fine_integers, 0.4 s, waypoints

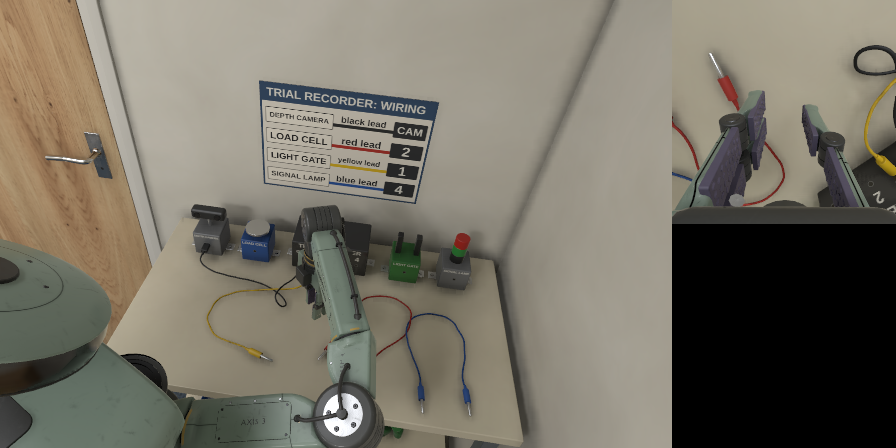R 650 -70 88, 0 1 -100, 37 93 1, 33. Base. Camera 77 -431 933, 65 37 -66, 54 -84 7
65005,-7018,8844,5938,30842,120,3287,0,0,0

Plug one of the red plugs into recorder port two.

64958,-13507,6790,906,31408,8,3287,16,9,1
